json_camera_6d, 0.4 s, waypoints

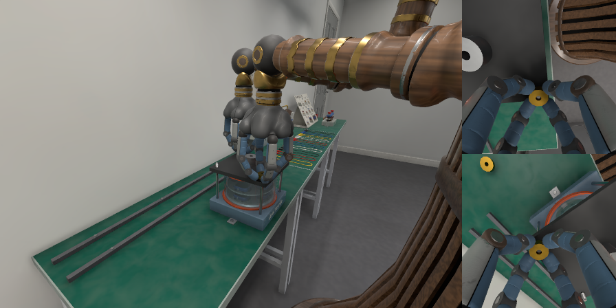R 40 -21 749, -1 94 34, -43 31 -85, 23, tips 0 -21 178, 21 0 178, 0 21 178, -21 0 178. L 85 52 551, -1 94 34, 100 -2 9, 23, tips 0 21 178, 22 -1 178, -1 -21 179, -21 0 178. Camera 1205, 1 -94 -34
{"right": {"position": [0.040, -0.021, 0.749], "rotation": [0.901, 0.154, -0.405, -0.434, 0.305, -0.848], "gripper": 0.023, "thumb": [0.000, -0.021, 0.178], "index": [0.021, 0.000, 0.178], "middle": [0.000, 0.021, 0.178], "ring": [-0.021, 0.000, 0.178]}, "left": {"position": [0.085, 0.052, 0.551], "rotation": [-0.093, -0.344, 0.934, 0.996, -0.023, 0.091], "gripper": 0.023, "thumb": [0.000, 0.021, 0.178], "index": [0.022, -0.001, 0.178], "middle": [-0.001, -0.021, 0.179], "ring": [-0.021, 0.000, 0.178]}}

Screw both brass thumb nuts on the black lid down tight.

{"right": {"position": [0.041, -0.023, 0.748], "rotation": [0.353, 0.322, -0.879, -0.936, 0.115, -0.334], "gripper": 0.008, "thumb": [0.000, -0.013, 0.174], "index": [0.009, 0.000, 0.171], "middle": [0.000, 0.009, 0.172], "ring": [-0.009, 0.000, 0.171]}, "left": {"position": [0.086, 0.050, 0.550], "rotation": [0.581, -0.276, 0.766, 0.814, 0.205, -0.543], "gripper": 0.008, "thumb": [0.000, 0.012, 0.174], "index": [0.009, 0.000, 0.171], "middle": [0.001, -0.007, 0.172], "ring": [-0.011, 0.000, 0.173]}}
